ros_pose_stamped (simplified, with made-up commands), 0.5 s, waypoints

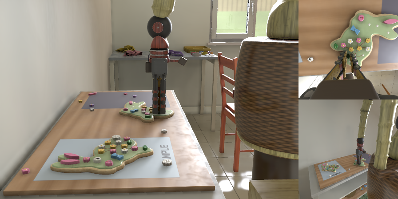R 450 91 48, 1 0 -100, 33 -94 0, 10. Base. Camera 118 1092 353, 33 -91 -25, -94 -34 -1
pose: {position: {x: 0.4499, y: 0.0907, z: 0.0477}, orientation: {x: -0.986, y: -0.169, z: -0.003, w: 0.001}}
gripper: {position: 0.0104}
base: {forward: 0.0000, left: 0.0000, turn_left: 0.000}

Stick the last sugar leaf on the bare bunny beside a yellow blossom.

pose: {position: {x: 0.4492, y: 0.0910, z: 0.0440}, orientation: {x: -0.985, y: -0.174, z: -0.002, w: 0.001}}
gripper: {position: 0.0155}
